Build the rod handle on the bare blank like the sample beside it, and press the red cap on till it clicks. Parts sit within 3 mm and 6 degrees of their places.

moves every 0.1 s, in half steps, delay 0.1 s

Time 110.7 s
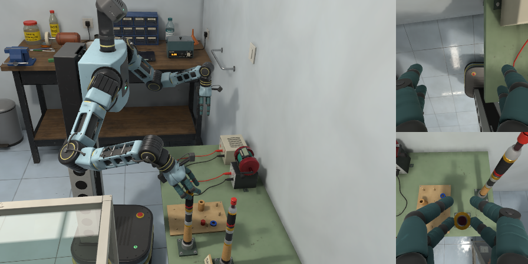C531 R500692480561579509515500401026t519478631i519521631m481520631r481481631e399676499 L516716680500600500504500400112t519566631i519434631m481434631r481566631e446688698

R492498502m500502499r500498499
R467500500500502496500m500503500r500497500
R439506502500500491500m500504501r500496502
R411522517502500486500r500496502
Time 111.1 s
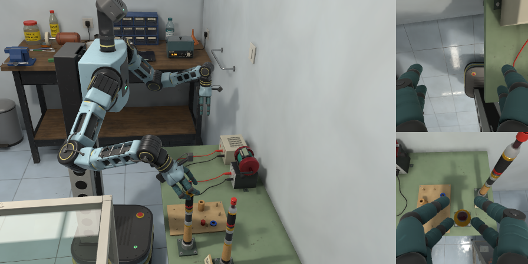C531 R498692480562578509514500401035t519474631i519525631m481522630r481479630e398676499 L516716680500600500504500400112t519566631i519434631m481434631r481566631e446688698

R402542537502500481500
R420564564503500479500
R447578584504500476500r500499500
R479586598503498474500
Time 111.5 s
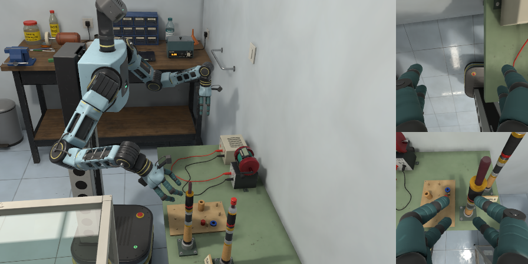C531 R484700486570571510514500401035t519474631i519525631m481525631r481475631e385685514 L515716680500600500504500400112t519566631i519434631m481434631r481566631e446688698

R502590603505498473500
R517590602505498473500
R525590601505500473500
R531590600504500471500
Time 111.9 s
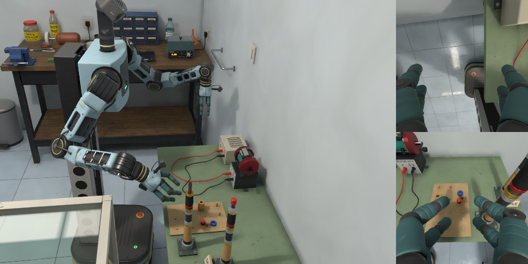C531 R486716505581557512515500401035t519474631i519525631m481525631r481475631e377693539 L516716680500600500504500400112t519566631i519434631m481434631r481566631e446688698

R537590598504500471500
R540590594505498473500
R541590589504498476500
R539586579504498480500
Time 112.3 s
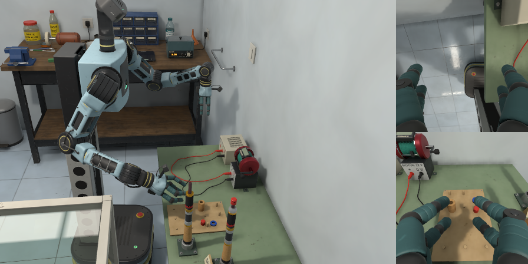C531 R493731521589543513515500401035t519474631i519525631m481525631r481475631e379697553 L515716680500600500504500400112t519566631i519434631m481434631r481566631e446688698

R533578566503500483500
R525566548503500488500
R517554532500500491500
R508534516
